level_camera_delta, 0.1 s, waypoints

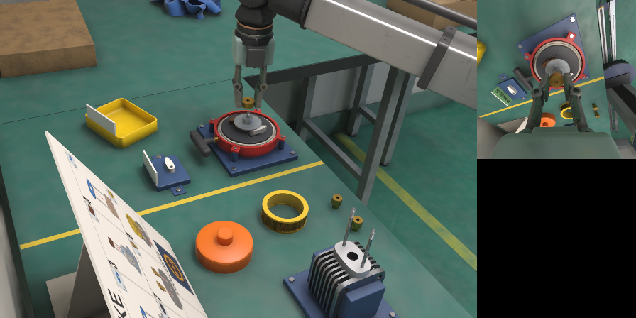R 52 533 871, 0 100 0, 100 0 9, 24. Base. Camera 643, 4 62 79, 100 -6 0

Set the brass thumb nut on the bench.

R457525566500481500476 B500500500
